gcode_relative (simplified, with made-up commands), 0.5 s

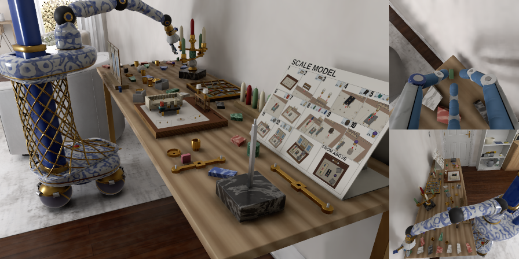R 791 -183 837, 51 7 -86, -17 -97 -17, 26, tips 0 -21 146, 18 10 146, -19 10 146. Base. Camera -987 -1644 1231, 74 54 -40, 59 -81 0

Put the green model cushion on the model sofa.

G91 G1 X1.8 Y-2.0 Z-1.0 A0.0 B0.0 C0.0 S26.5
